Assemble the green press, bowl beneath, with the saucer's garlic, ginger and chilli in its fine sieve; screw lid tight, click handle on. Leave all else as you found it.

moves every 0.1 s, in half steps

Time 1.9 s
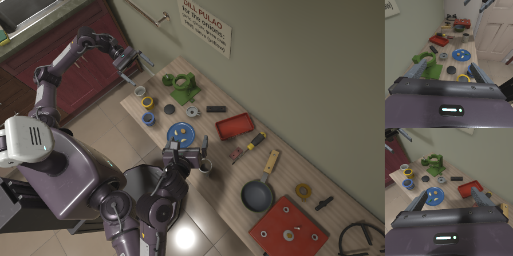C566 R478675318512556582599486494110e454667193 L426690399573536442436508424110e310687403

R498498498 L498498498
R498496498 L498496498
R500490498e502488502 L498488498e502490502
R500478498e502478502 L500478498e502478502
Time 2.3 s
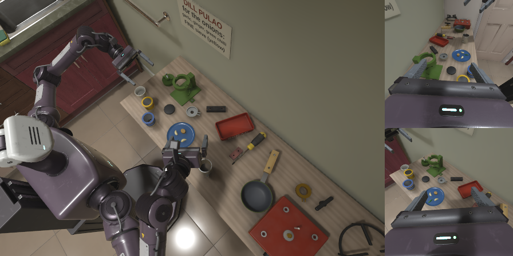C566 R478673318512557582599487494110e454666193 L426688399573536442436508424110e310686403

R498468498e504470501 L500468498e502470502
R498460498e509468504 L498462498e504468501
R498458498e509466504 L498458498e506466501
R498460498e507464503 L498458498e504464501
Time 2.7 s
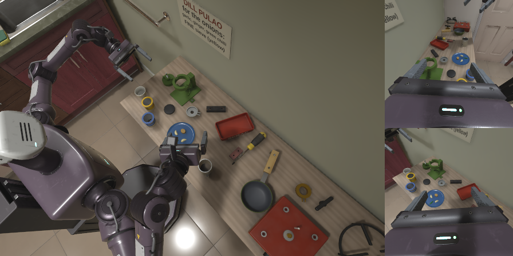C566 R478665318512556582599487494110e455659194 L426679399573536442436508424110e310679403

R498464498e504464501 L500464498e502466502
R498470498e502468502 L498472498e502470500
R498468498e504468501 L498468498e502470500
R498468498e504468501 L498466498e502468500
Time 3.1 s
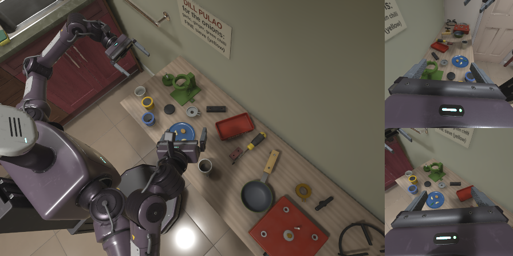C566 R478657318512557582599487494110e455652194 L426672399573536442436508424110e310672403

R499468496e502468502 L499468496e504468501
R499466496e502466502 L499466496e502466502
R498464498e505464503 L498464498e502466502
R498468498e504466501 L498466498e502468502
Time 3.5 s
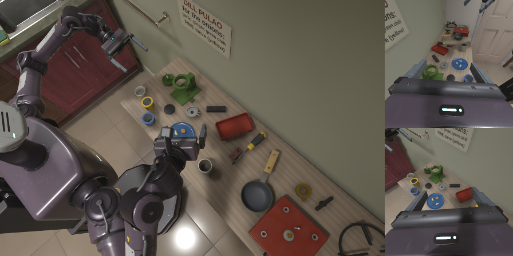C566 R478650318512557582599487494110e455645194 L426665399573536442436508424110e310664403

R498466498e504466501 L498466498e504466501
R498460498e504460501 L498462498e504462501
R498458498e504456501 L498456498e502458502
R498460498e502458502 L498458498e502458502
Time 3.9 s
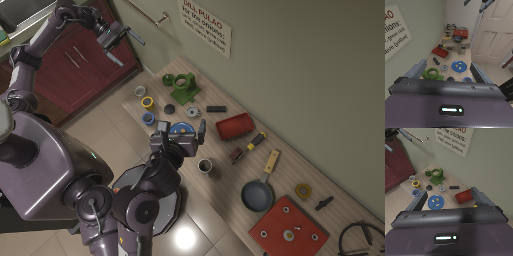C566 R478641318512557582599487494110e455636194 L426656399573536442436508424110e310656403

R498464498e502462502 L498464498e502462502
R500464498e502464502 L498466498e502466502
R500466498e505468503 L500466498e504468501
R498468498e504468501 L500468498e504470501
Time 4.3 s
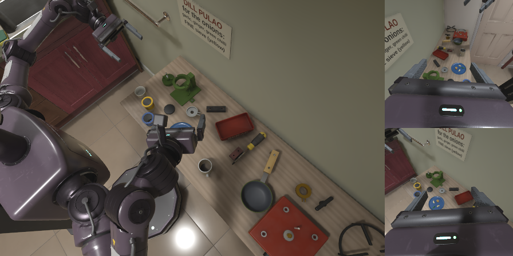C566 R478634318512557582599487494110e455628194 L426649399573536442436508424110e310648403

R498466498e504466501 L498466498e504468501
R497464496e504464501 L498464498e502464500
R497460496e504460501 L497460496e502460500
R498456498e505456503 L497456496e502458502
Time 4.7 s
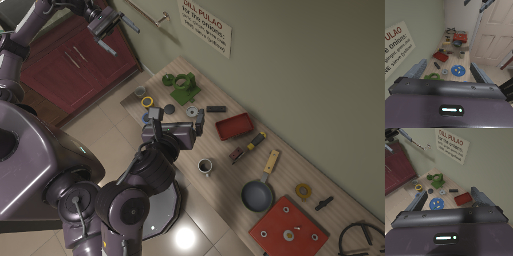C566 R478625318512557582599486494110e455620194 L426640399573536442436508424110e310640403

R498462498e504460501 L498462498e502462502
R498468498e502462500 L498466498e502464500
R498472498e496460499 L498472498e500464500
R500480498e498472498 L498480498e502474500
